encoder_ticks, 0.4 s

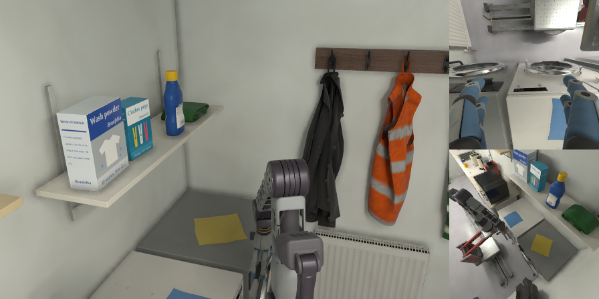R joints 62 4 136 0 41 -152, 447 -303 988, 0 0 -100, 0 100 0, 126, tips 18 -74 147, 18 74 147, -18 74 147, -18 -74 147. Torso joints 398. Base. Camera 125 935 2003, 33 -86 -38, -94 -35 -2
2755,2091,3591,2048,2510,317,126,18,-74,147,18,74,147,-18,74,147,-18,-74,147,398,0,0,2048

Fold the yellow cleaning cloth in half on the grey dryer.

2754,2092,3590,2047,2510,318,126,18,-74,147,18,74,147,-18,74,147,-18,-74,147,398,2,-94,2048
